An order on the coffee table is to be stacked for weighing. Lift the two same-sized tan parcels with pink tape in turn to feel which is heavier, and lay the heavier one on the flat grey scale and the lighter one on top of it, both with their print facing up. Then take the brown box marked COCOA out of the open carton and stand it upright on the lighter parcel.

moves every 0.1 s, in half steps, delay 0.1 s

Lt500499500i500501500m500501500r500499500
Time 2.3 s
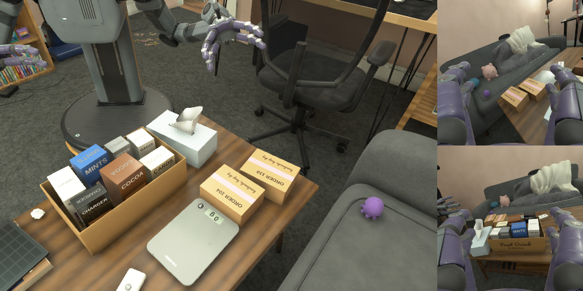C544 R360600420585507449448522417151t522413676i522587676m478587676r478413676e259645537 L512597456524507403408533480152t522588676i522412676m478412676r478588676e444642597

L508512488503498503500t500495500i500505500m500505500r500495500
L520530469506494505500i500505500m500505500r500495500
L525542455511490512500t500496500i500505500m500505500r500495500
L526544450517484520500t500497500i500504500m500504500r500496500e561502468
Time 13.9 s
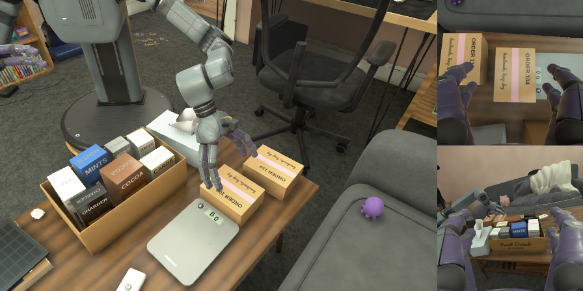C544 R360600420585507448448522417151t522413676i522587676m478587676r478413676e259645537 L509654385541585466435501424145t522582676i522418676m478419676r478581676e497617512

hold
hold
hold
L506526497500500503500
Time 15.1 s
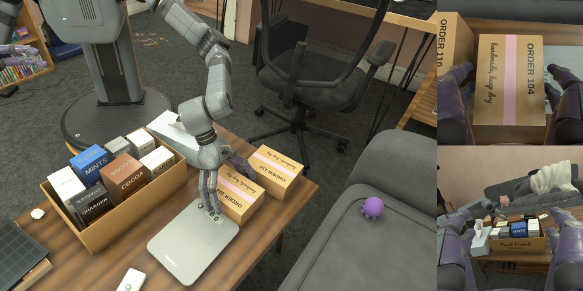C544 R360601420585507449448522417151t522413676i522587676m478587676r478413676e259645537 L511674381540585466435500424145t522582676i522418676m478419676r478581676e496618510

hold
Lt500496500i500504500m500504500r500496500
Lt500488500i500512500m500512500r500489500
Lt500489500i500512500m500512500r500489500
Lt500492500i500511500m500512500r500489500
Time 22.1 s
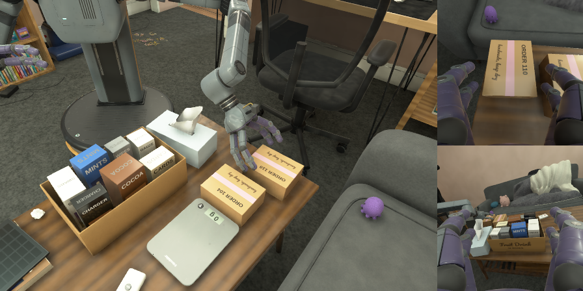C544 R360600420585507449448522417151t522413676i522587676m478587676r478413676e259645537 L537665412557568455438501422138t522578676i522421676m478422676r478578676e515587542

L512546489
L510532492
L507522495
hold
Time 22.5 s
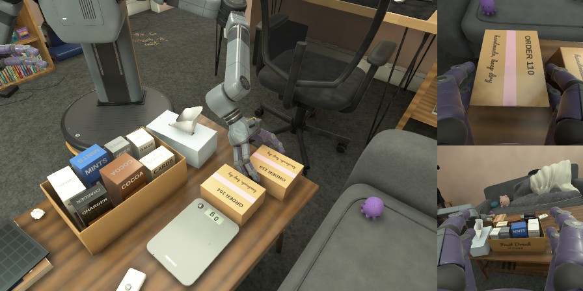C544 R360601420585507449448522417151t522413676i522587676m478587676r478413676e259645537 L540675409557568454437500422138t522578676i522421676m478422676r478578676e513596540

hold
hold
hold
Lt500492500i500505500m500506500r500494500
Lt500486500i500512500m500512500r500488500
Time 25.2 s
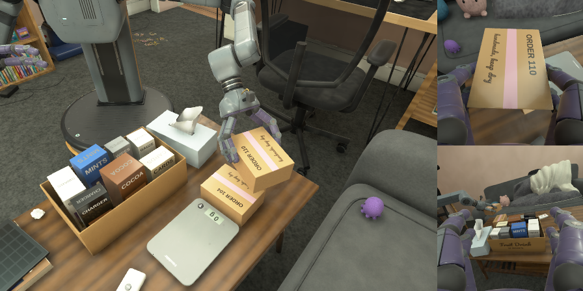C544 R360600420585507449448522417151t522413676i522587676m478587676r478413676e259645537 L525639391530569434409501459116t522569677i522434676m478434676r478568676e515583541

L458466451497536500500
L456476447497538500500
L453488444497538500500
L453500444497536500500
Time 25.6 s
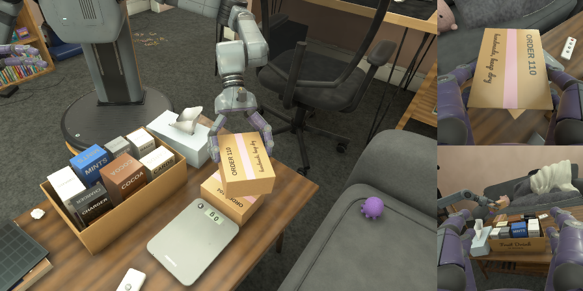C544 R360601420585507449448522417151t522413676i522587676m478587676r478413676e259645537 L514633380510569428401500487116t522569677i522434676m478434676r478568676e513594534

L453516447499536499500
L456526450497536500500
L458536454497536500500
L462540455497536500500
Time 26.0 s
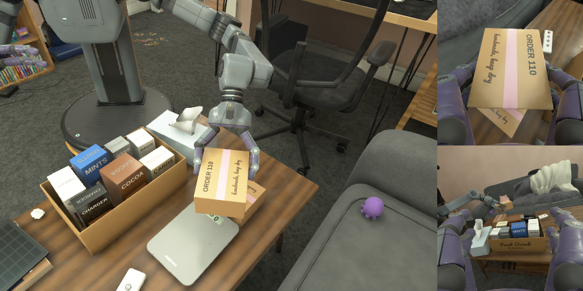C544 R360601420585507448448522417151t522413676i522587676m478587676r478413676e259645537 L504638368489569429401500515116t522569677i522434676m478434676r478568676e506606522

L464544457497536500500
L465548458497536500500
L465550461499536499500
L465550461499534499500
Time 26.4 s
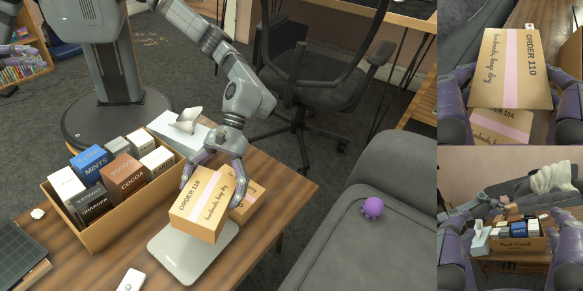C544 R360601420585507448448522417151t522413676i522587676m478587676r478413676e259645537 L495649359469569435410500543116t522569677i522434676m478434676r478568676e497614508

L468550461497530500500
L468552463497528500500
L474552472499520499500
L481550480499510499500
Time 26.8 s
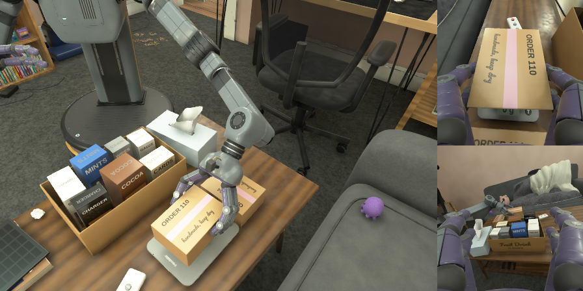C544 R360601420585507448448522417151t522413676i522587676m478587676r478413676e259645537 L487662351454568443422500563116t522569677i522434676m478434676r478568676e485613490

L491536489
L497514497
hold
hold
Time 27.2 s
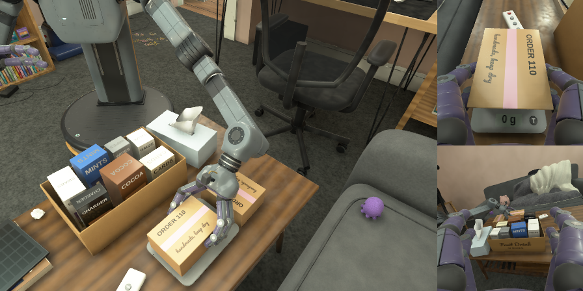C544 R360601420585507449448522417151t522413676i522587676m478587676r478413676e259645537 L485669349453568444424500565116t522569677i522434676m478434676r478568676e479612484

hold
hold
L501494501
hold
hold
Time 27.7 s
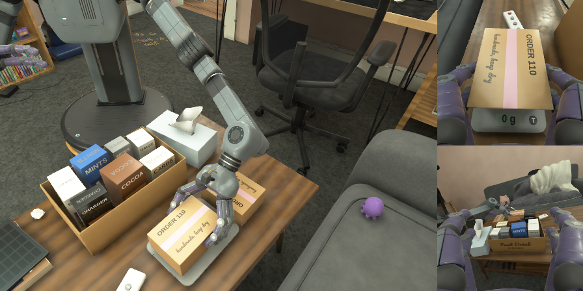C544 R360601420585507449448522417151t522413676i522587676m478587676r478413676e259645537 L485668349453569444424501565116t522569677i522434676m478434676r478568676e480612484

L500494500
L500498500
L500502500
L501506501
L501506501
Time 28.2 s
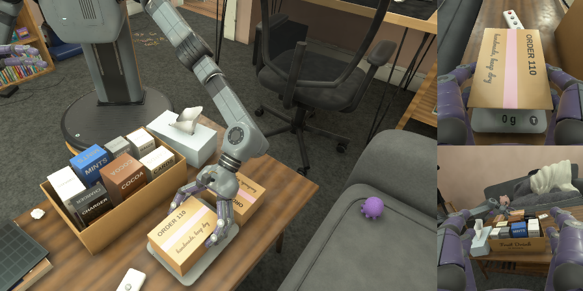C544 R360601420585507449448522417151t522413676i522587676m478587676r478413676e259645537 L485669348453569444424501565116t522569677i522434676m478434676r478568676e479612484

L499506501
L497506500
L500508500
L501508501
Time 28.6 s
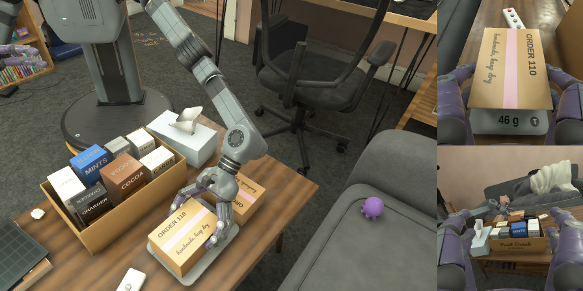C544 R360601420585507449448522417151t522413676i522587676m478587676r478413676e259645537 L485671349453568444424500565116t522569677i522434676m478434676r478568676e478612484

L500496500
L501496501
hold
hold
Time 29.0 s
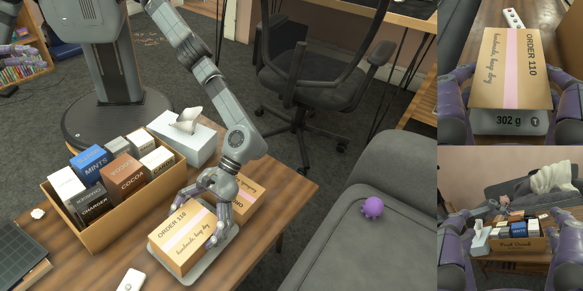C544 R360601420585507449448522417151t522413676i522587676m478587676r478413676e259645537 L485671349453568444424500565116t522569677i522434676m478434676r478568676e478612484

hold
hold
L500498500t500495501i500512501m500513501r500485502
Lt500498501i500504501m500505501r500494501
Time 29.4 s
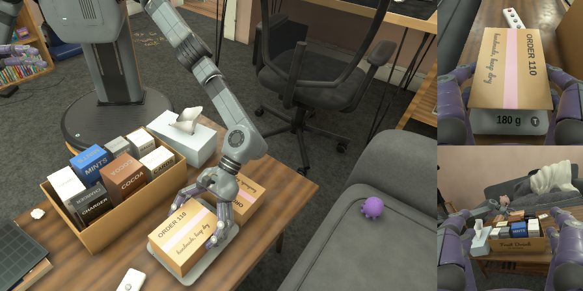C544 R360601420585507449448522417151t522413676i522587676m478587676r478413676e259645537 L485671349453568444424500565116t522569677i522434676m478434676r478568676e478612484

Lt500501500i500499500m500499500r500501500
Lt500502500i500498500m500498500r500502500
Lt500503500i500497500m500497500r500503500
L500500500t500504500i500496500m500496500r500504500
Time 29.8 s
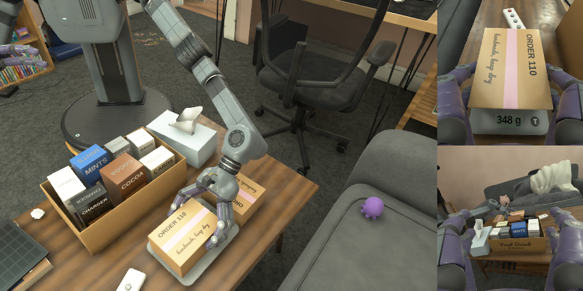C544 R360600420585507449448522417151t522413676i522587676m478587676r478413676e259645537 L485671349453568444424501565120t522571677i522432676m478432676r478571676e478612484

Lt500507500i500490500m500490500r500508500
Lt500505499
Lr500504500
hold
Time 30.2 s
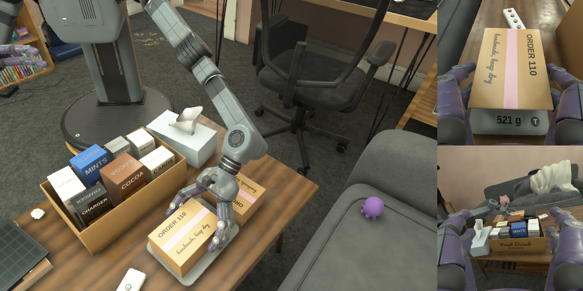C544 R360601420585507449448522417151t522413676i522587676m478587676r478413676e259645537 L485671349453568444424501565136t522578676i522423677m478423676r478578676e478612484

Li500499499
hold
hold
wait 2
L508470510
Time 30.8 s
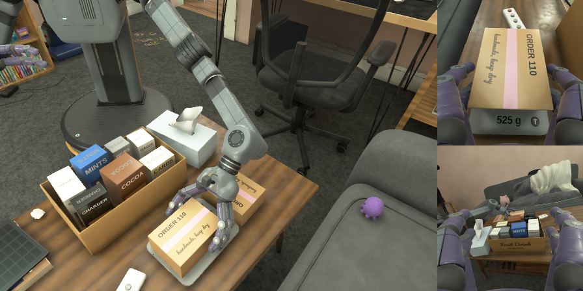C544 R360600420585507449448522417151t522413676i522587676m478587676r478413676e259645537 L485671349453568444424501565138t522578676i522422676m478422676r478579676e478612484

L515440519
L521418527500494500500
L520410529503486500500
L517418529504474501500
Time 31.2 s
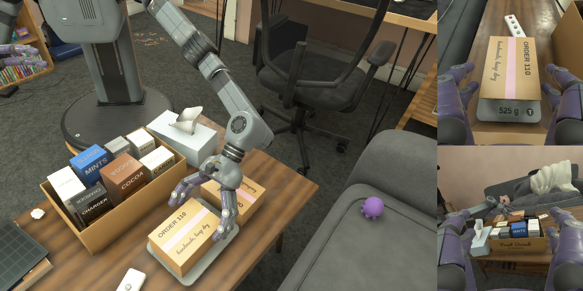C544 R360600420585507449448522417151t522413676i522587676m478587676r478413676e259645537 L488660352455568443422501563138t522578676i522422676m478422676r478579676e485613490

L511432526504466501500
L508442524504464501500
L510442522503464503500
L508442524503464503500
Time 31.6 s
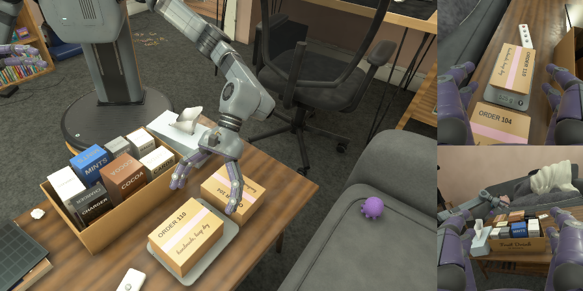C544 R360600420585507449448522417151t522413676i522587676m478587676r478413676e259645537 L492644358470570436409499542138t522578676i522422676m478422676r478579676e497611504

L508442524506464503500e526476531
L508444524506464503500
L510444525504464501500
L511446529506464500500
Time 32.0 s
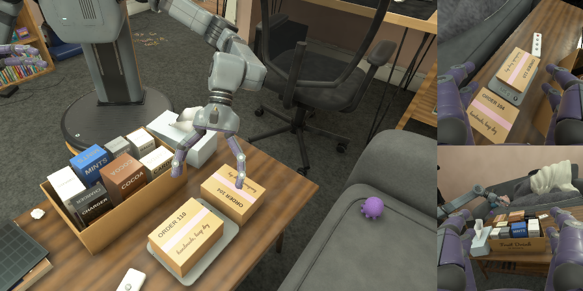C544 R360601420585507449448522417151t522413676i522587676m478587676r478413676e259645537 L494632363487572432401497515138t522578676i522422676m478422676r478579676e503605512

L515454535506464500500
L516478542507462501500
L518504546506462503500
L518528540504464501500
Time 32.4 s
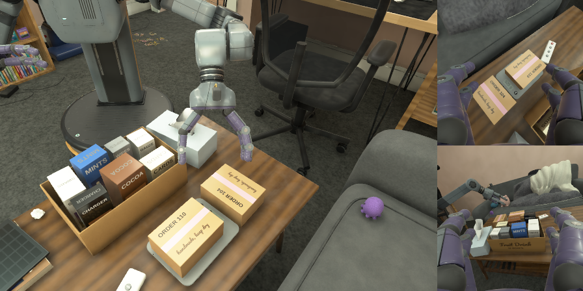C544 R360600420585507449448522417151t522413676i522587676m478587676r478413676e259645537 L498623370507574434401497486138t522578676i522422676m478422676r478579676e507599517

L514544532506464500500
L511552526506462500500
L510556522506462500500
L508556521506462500500
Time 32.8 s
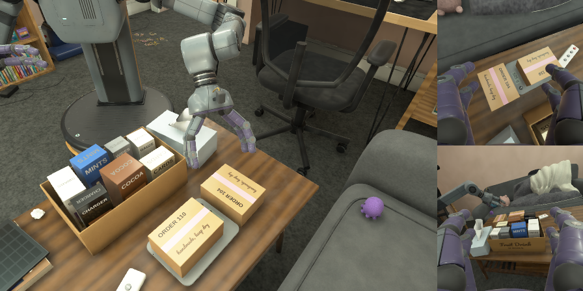C544 R360600420585507449448522417151t522413676i522587676m478587676r478413676e259645537 L502632378525577441409497458138t522578676i522422676m478422676r478579676e509598520

L507556519506462500500
L508558518506464500500
L511562515504464501500
L512566511504472501500
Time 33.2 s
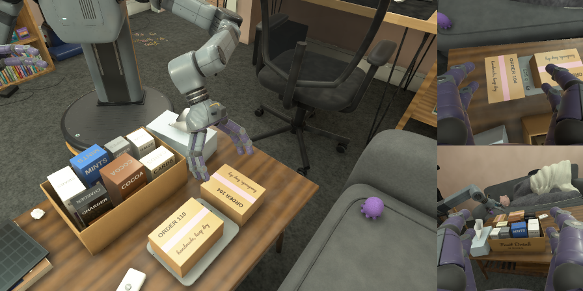C544 R360600420585507449448522417151t522413676i522587676m478587676r478413676e259645537 L505644383540579453425499434138t522578676i522422676m478422676r478579676e506602517

L512562505503484500500
L507538504
L503512503
hold
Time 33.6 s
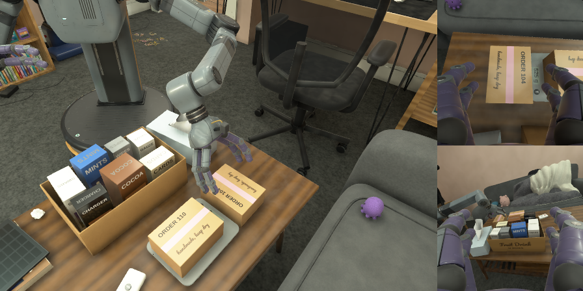C544 R360601420585507449448522417151t522413676i522587676m478587676r478413676e259645537 L508657385546580461435500424138t522578676i522422676m478422676r478579676e504606514

hold
hold
hold
L505524494
L511552488501498499500
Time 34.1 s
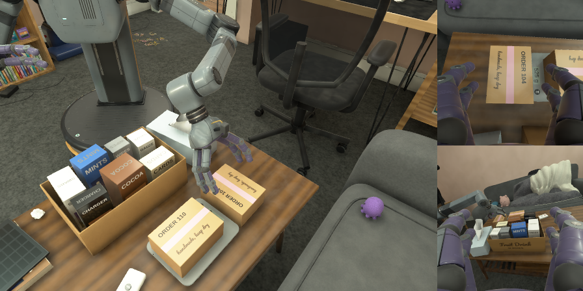C544 R360600420585507449448522417151t522413676i522587676m478587676r478413676e259645537 L508657385546580460435500424138t522578676i522422676m478422676r478579676e504606514

L512566487
L514560488500500500500
L511548491
L508534494
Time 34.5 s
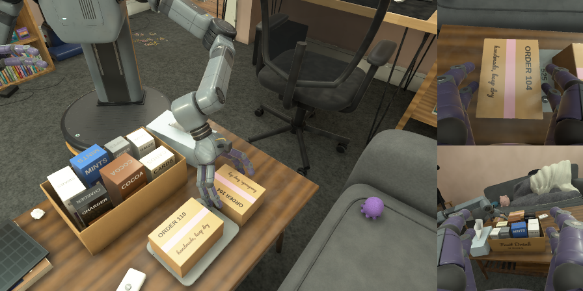C544 R360600420585507449448522417151t522413676i522587676m478587676r478413676e259645537 L511671382546580462435501424138t522578676i522422676m478422676r478579676e501610512

L504516496
hold
L499498501
hold
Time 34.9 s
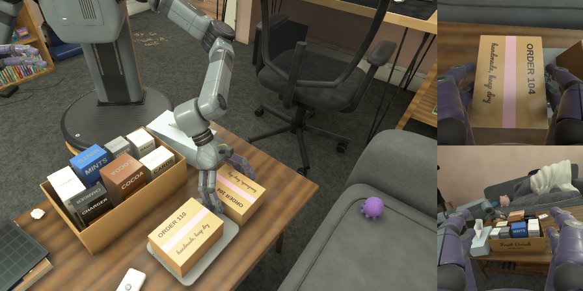C544 R360600420585507449448522417151t522413676i522587676m478587676r478413676e259645537 L511674381546580461435501424138t522578676i522422676m478422676r478579676e500611511

L500500500t500495500i500505500m500503499r500495500
Lt500488500i500513500m500511499r500488500
Lt500489500i500513500m500511500r500488500
Lt500492500i500513500m500512500r500488500
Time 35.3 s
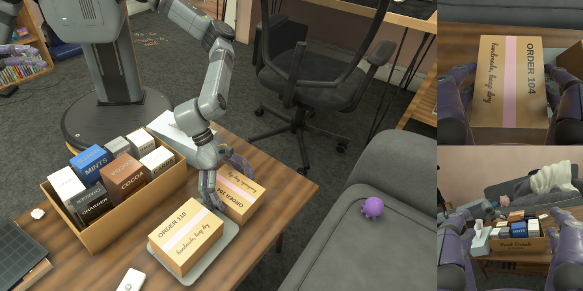C544 R360600420585507449448522417151t522413676i522587676m478587676r478413676e259645537 L511674381546580461435501424120t522570676i522430676m478430676r478570676e500611511

Lt500503500i500502500m500502500r500499500
Lt500502501i500508501m500507501r500493501
Lt500496502i500514502m500513502r500486502
Lt500492502i500518502m500517502r500482502
Lt500493501i500516501m500516501r500481501
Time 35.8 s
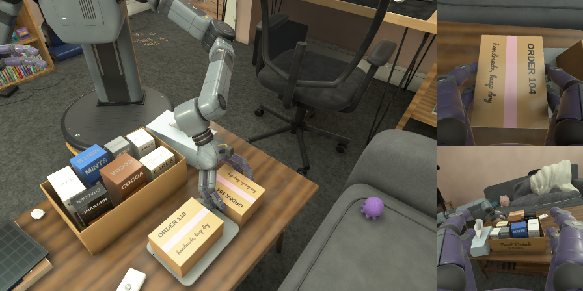C544 R360600420585507449448522417151t522413676i522587676m478587676r478413676e259645537 L511674381546580461435500424116t522570677i522435676m478434676r478569676e500611511

hold
hold
Lr500482501
hold
L500502500
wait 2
L499472499
L497438497500502500500
L495408493500510500500e512480505
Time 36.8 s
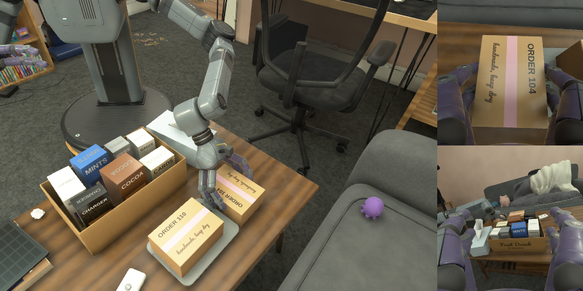C544 R360601420585507449448522417151t522413676i522587676m478587676r478413676e259645537 L511672381546580461435501424114t522569677i522436676m478436677r478568676e501611511

L492400490500520500500
L491412486500528500500
L491426486500534500500
L488434484500538500500
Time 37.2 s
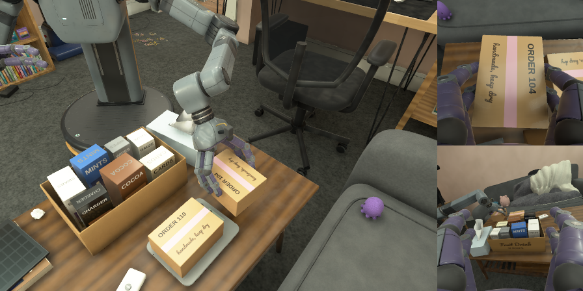C544 R360600420585507449448522417151t522413676i522587676m478587676r478413676e259645537 L509653379540580455425501434114t522569677i522436676m478436677r478568676e504605513

L488436484500538500500
L485436481499538501500
L485436478499538501500
L483438477500538500500
